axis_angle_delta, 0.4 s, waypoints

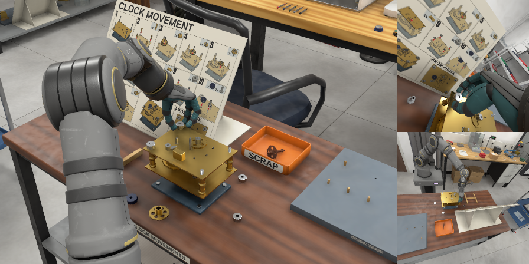R 504 287 118, -1 -1 -100, 94 -33 0, 19, tips 13 23 104, 20 54 105, 5 55 104. Base. Camera -143 -296 702, 63 52 -57, 63 -78 -1

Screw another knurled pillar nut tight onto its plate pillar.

position: -0.2 0.1 -0.1; rotation: 0.00 0.01 1.00 54.9; gripper: 2.0; thumb: -0.1 0.0 0.1; index: 0.0 0.2 0.0; middle: 0.0 0.1 0.1
base: 0.0 0.0 0.0
